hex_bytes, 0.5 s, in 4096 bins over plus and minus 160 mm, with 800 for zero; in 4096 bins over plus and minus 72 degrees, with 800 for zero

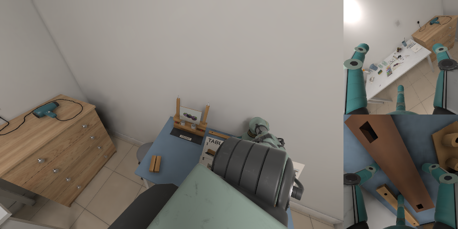R 498 775 492, 0 100 0, -99 0 -13, 105, tips 0 -60 147, 52 30 147, -53 30 146. L -540 124 -395, -76 30 57, 61 4 79, 142, tips 0 82 147, 71 -41 147, -71 -41 147. Base. Head -48 43. Camera 793, 0 68 73, 100 0 0

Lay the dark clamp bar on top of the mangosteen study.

8008008008008008005B980085D8017B37D780085C7CF805800800800800800800000800800800800800800800800800800800800800800
